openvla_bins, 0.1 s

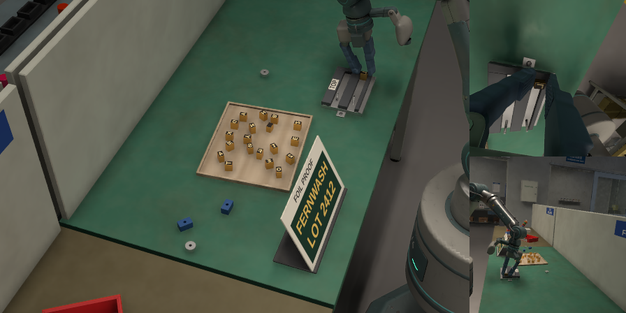R 365 -237 1913, 28 75 60, 89 3 -45, 22. Base. Camera 1225, -3 -71 -70

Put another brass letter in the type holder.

126 124 120 128 127 127 62 128 128 128
